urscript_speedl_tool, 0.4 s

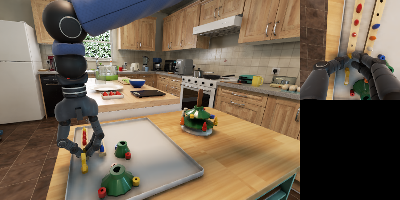R -202 274 388, 2 100 3, 86 -4 51, 6, tips 0 -14 177, 15 14 178, -15 14 178. Base. Camera 318, 1 26 97, 100 -3 0

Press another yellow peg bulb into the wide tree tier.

speedl(in_tool([0.000, 0.000, 0.000, 0.00, 0.00, 0.00]), a=5)
rq_move(250)
set_thumb([0.000, -0.007, 0.001])
set_index([0.000, 0.007, 0.000])
set_middle([0.000, -0.014, 0.000])
set_base([0.000, 0.000, 0.000])
